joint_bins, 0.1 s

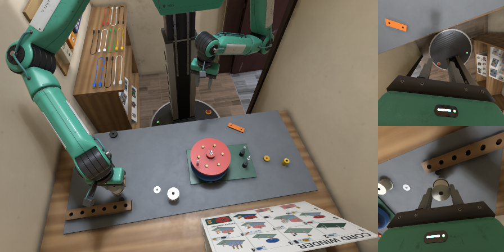R joints 41 48 -64 77 -118 71 39, 585 -402 104, 0 0 -100, -22 -98 0, 44. L joints 3 16 -61 127 12 -114 33, 245 28 182, 0 0 -100, -55 -83 0, 44. Torso joints 846. Base. Camera 878 -198 851, -54 14 -83, 24 97 0

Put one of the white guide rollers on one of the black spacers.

130 124 127 134 125 134 137 74 128 128 128 128 128 128 128 101 128 128 128 128
